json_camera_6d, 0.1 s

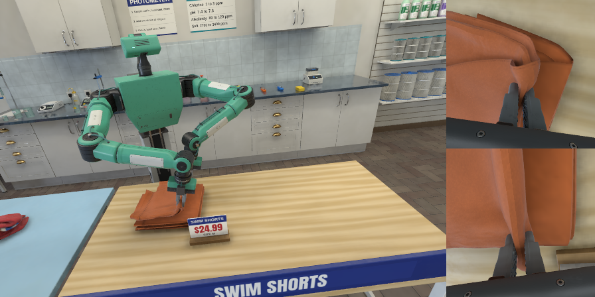R -181 235 1000, -14 89 43, 99 12 7, 11. L -171 152 1170, -12 89 44, 99 11 6, 7. Base. Camera 741, -8 -89 -44
{"right": {"position": [-0.181, 0.235, 1.000], "rotation": [-0.012, -0.439, 0.899, 0.989, 0.124, 0.074], "gripper": 0.011}, "left": {"position": [-0.171, 0.152, 1.170], "rotation": [-0.009, -0.444, 0.896, 0.992, 0.107, 0.063], "gripper": 0.007}, "base": [0.000, 0.000, 0.000]}

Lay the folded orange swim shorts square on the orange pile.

{"right": {"position": [-0.168, 0.233, 1.000], "rotation": [-0.012, -0.438, 0.899, 0.988, 0.131, 0.077], "gripper": 0.008}, "left": {"position": [-0.157, 0.151, 1.171], "rotation": [-0.009, -0.446, 0.895, 0.991, 0.117, 0.069], "gripper": 0.004}, "base": [0.000, 0.000, 0.000]}
